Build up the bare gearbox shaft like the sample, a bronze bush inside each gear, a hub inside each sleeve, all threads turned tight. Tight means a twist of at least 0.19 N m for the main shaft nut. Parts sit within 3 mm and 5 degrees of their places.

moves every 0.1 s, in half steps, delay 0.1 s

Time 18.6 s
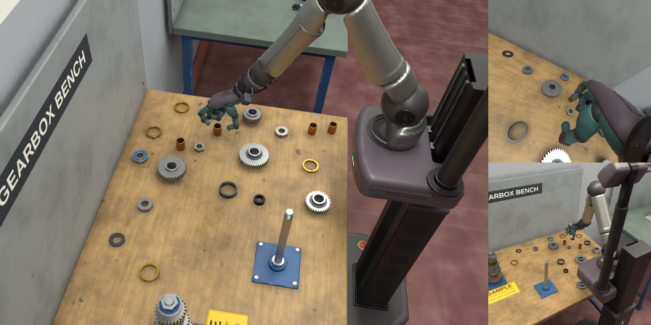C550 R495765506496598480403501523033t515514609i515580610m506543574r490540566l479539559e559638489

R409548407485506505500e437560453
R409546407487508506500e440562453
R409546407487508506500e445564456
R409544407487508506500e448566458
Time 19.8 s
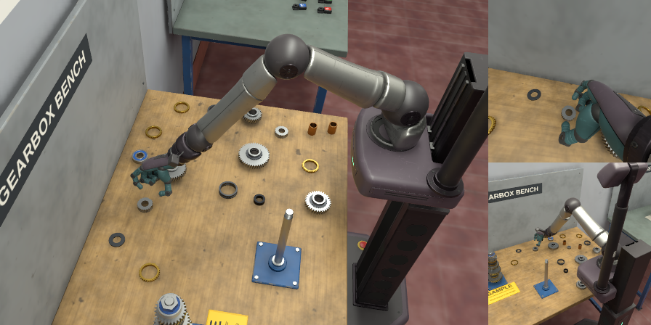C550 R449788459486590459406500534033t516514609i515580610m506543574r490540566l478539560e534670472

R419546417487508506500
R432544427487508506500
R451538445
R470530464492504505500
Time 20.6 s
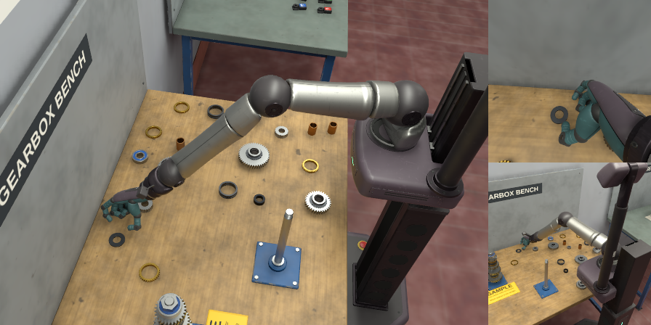C550 R431800440480585451408500539033t516514609i515580610m506543574r490540566l478539560e529694467

hold
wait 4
R503496502
hold
hold
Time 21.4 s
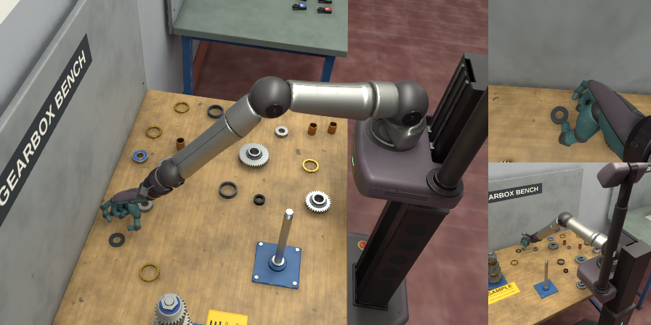C550 R431800440479585451408500539033t516514609i515580610m506543574r490540566l478539560e529694467

hold
R500514493
R499530483
R495546474
R493550473
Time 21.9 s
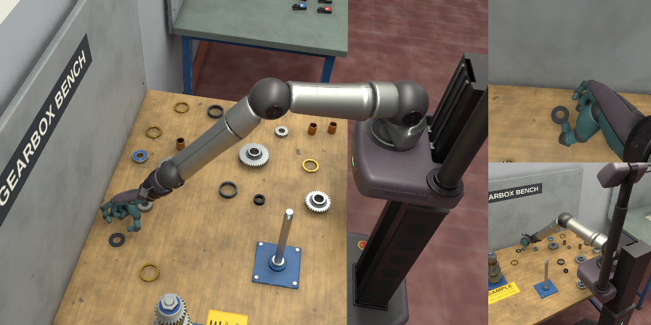C550 R430801439479585451408500539033t516514609i515580610m506543574r490540566l478539560e528696466

R493542477
R494532483
R497516489
hold
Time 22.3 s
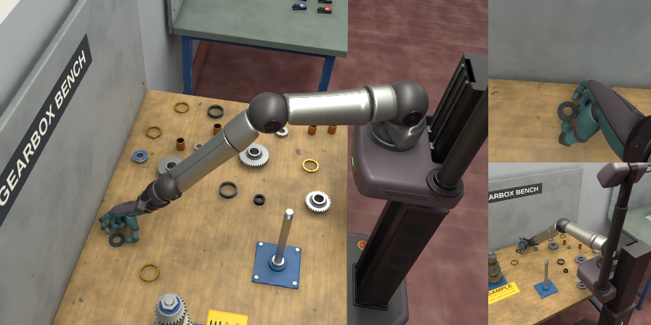C550 R429809435480585451408500539033t516514609i515580610m506543574r490540566l478539560e528705464

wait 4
R503500502
R503502502
hold
R503504502
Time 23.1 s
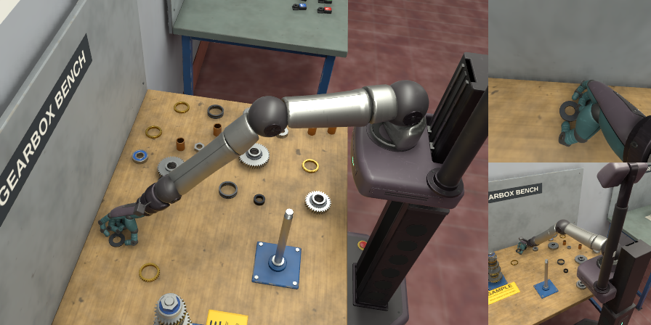C550 R428810434479585451408500539033t516514608i515580609m506543574r490540566l478539560e528706463

hold
R502498501
hold
Rt499500501
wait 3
Rt500502498i501498498
R504498500t501505498i501495498
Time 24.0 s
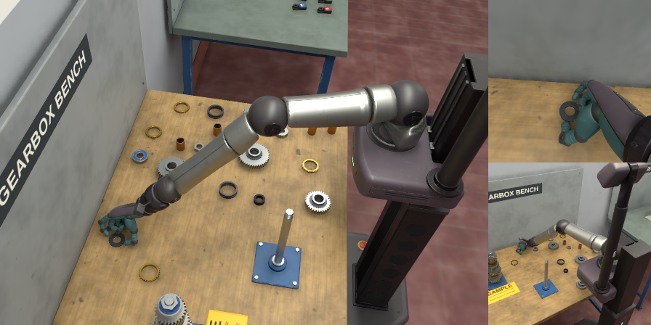C550 R428810434479585451408500539033t516514609i515580610m506543574r490540566l478539560e528706464

Rt501505498
Ri500496500
Rt500505499i500495500
Ri500495500
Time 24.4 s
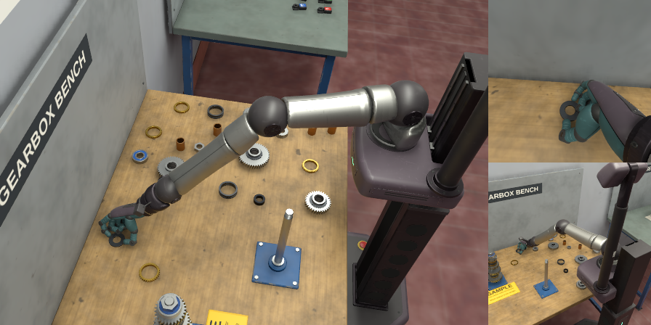C550 R428810434479585451408500539026t516519607i516575608m506543574r490540566l478539560e528706463

Rt500499500i500499500
Rt500502499i501497498l501500499
Rt500504499i501494498m500500497r500500497l501500497
Rt500506498i501493497
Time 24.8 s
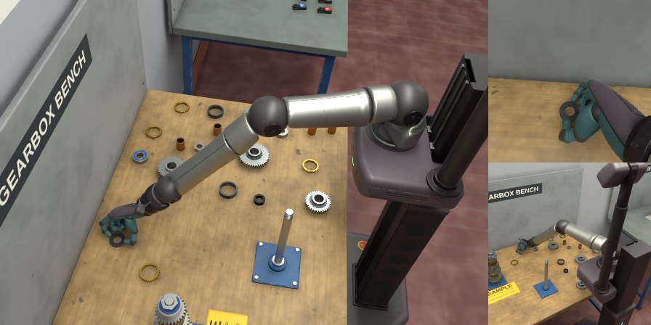C550 R428810434479585451408500539025t516519607i516573608m506543574r490540566l479539560e529706463

Rm500500497r500500497l501500497
Rt500507498m500500497r500500497l501500498
Rm500500497l500500498
Rm500500497r500500497l500500498
Rm500500497l500500498
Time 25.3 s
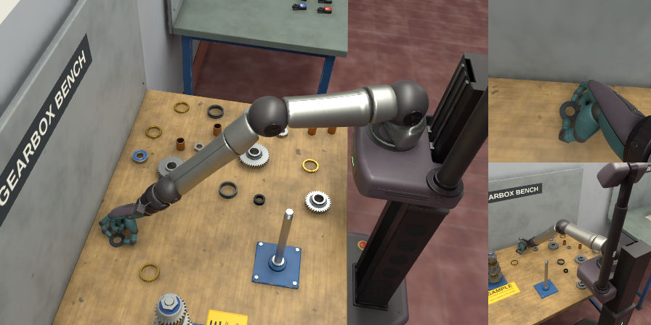C550 R428810434479585451408500539024t517519607i516574608m506544569r490540561l479540555e528706463

Rm500500497r500501497l500501498
hold
R502494501m501500497r500501498l500501498
R502478501
R509458501500496500500
R524430498500488500500m500501499r500501499l500501499
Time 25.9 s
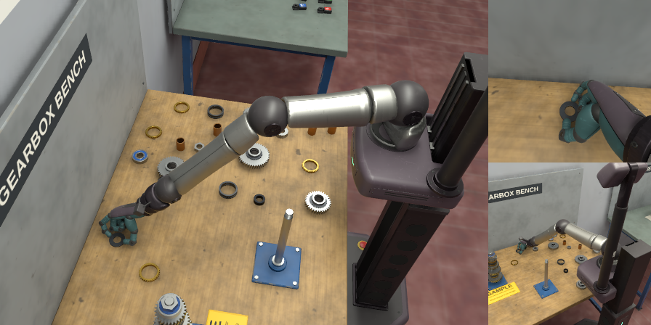C550 R428809434479585451408500539025t517519607i516574608m507544564r490541557l478541552e528706463

R545410494500480500500
R567396489500472500500
R584390484500470500500i501493498r499501499
R595390482500468500500
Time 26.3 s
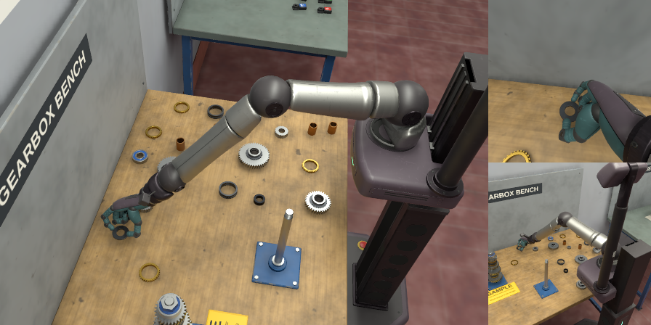C550 R434797433483585450405500531025t516519607i516574608m507545563r490542556l478542551e529691468

R600390480500470500500
R605394481500470500500
R607394480498472499500e548392556
R609398481498474499500e553398559
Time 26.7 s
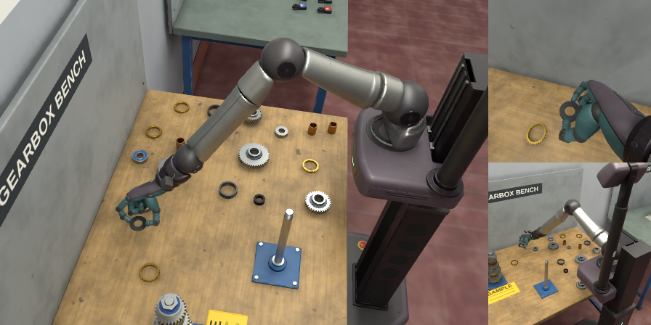C550 R449780430491585448401499516025t516519607i516574608m507545563r490542556l478542551e534670476

R608398483499474497500e558406560
R609400481501476498500e563412563
R610400484500476500500e568418566
R612402483500478500500e571426568
